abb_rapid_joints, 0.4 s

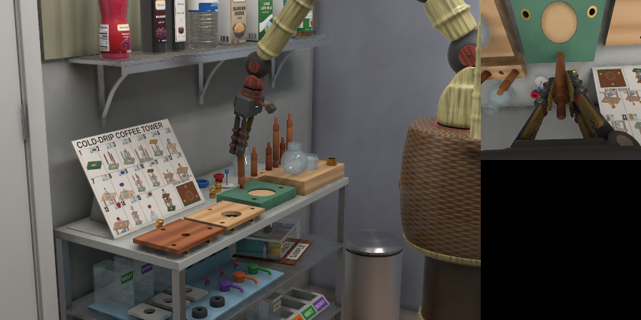R joints -2 33 28 82 -7 22 16, 714 17 160, 25 -4 -97, 13 99 0, 21. Torso joints 274. Base. Camera -282 1963 657, 44 -87 -24, -89 -45 0
MoveAbsJ [-2.4,33.3,28.5,82.1,-7.2,21.9,16.1], vmax, fine, tool0;
g_MoveTo 20.7;
Set_torso [274.1];
Set_base [0.0,0.0,0.0];

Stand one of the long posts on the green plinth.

MoveAbsJ [-2.3,35.1,30.1,82.0,-8.0,18.2,17.0], vmax, fine, tool0;
g_MoveTo 11.1;
Set_torso [273.1];
Set_base [-0.1,-0.1,0.0];
